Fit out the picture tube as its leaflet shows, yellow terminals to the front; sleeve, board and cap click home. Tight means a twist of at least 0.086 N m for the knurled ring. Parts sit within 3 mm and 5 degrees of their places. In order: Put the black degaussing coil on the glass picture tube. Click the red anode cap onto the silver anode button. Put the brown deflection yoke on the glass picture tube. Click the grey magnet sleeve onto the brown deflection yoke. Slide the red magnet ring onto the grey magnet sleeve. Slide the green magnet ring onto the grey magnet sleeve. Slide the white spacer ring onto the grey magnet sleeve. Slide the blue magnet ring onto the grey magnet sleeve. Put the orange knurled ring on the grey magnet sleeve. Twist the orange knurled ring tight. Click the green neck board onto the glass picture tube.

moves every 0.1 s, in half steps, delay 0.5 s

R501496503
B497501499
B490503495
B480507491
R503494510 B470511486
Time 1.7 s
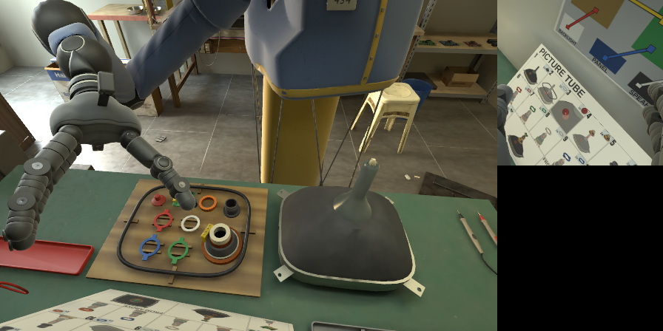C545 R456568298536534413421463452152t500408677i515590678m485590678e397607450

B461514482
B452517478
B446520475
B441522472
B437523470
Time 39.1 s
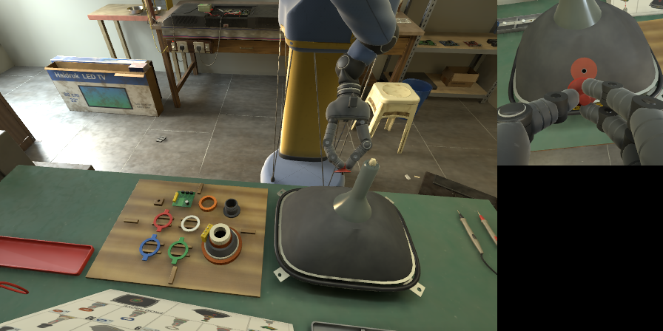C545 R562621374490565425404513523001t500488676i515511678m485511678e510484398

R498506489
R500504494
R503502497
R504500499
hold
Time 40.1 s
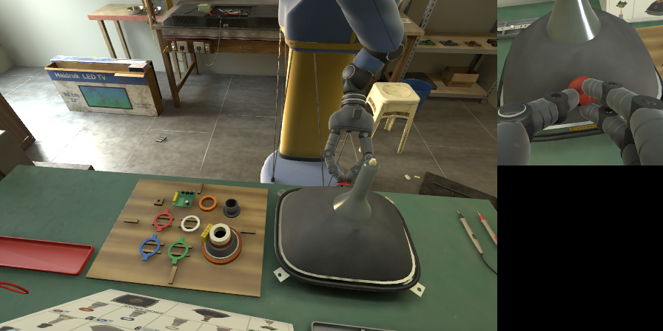C545 R560623364485565425404509528001t500488677i515512678m485511678e514481399

R502506494
R503506492
R501508490
R502510488
R502498501
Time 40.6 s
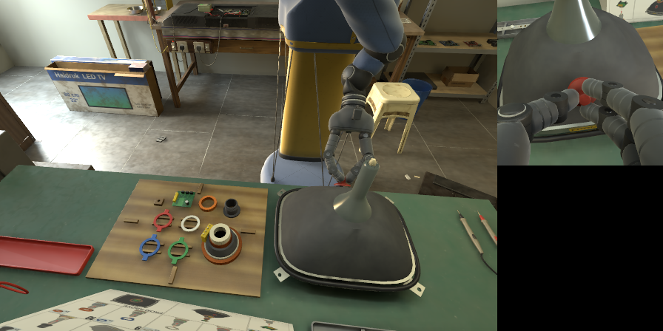C545 R560624364485565425404509528001t500488676i515512678m485511678e513481399

hold
R502500501
hold
hold
hold
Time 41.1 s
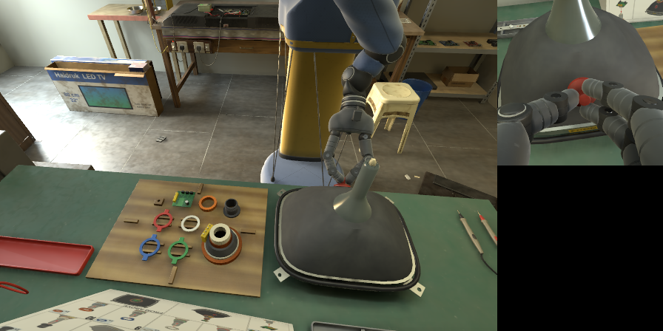C545 R560624364484565425404509528001t500488676i515512678m485511677e513482398

R503496503
R504494506
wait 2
Rt500505498i500494498m500495498
Rt500502499i500498499m500498499
Rt500499500i500501500m500501500
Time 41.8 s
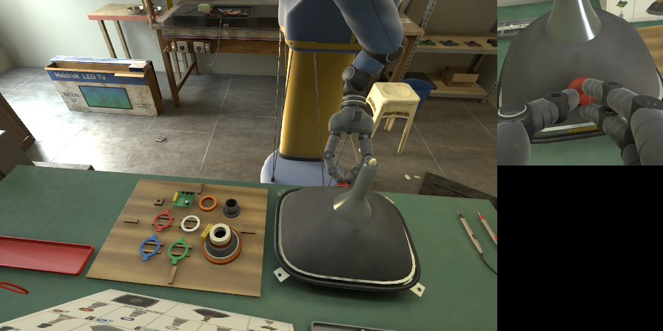C545 R560624364485565425404509528001t500488676i515512678m485511678e513482399

Rt500498500i500502500m500502500
Rt500497500i500503500m500503500
Rt500497500i500503500m500503500
hold
R501498503m500502500
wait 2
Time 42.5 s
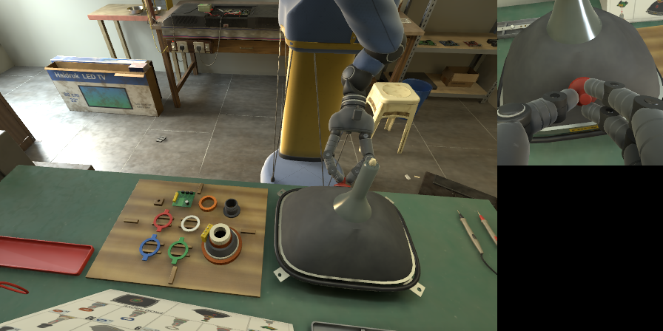C545 R561624364485565425404509527005t500486677i515514679m485513678e513481399

Rt500499500
Ri500499500
hold
R502494505t500496500i500503500m500503500
R504474525t500488500i500512500m500511500
R503454541503498499500t500480500i500520500m500519500e500460513
R486456529509496499500t500480500i500521500m500521500e456444523
R463466502513494498500e387446533
R450476485516492497500i500507499
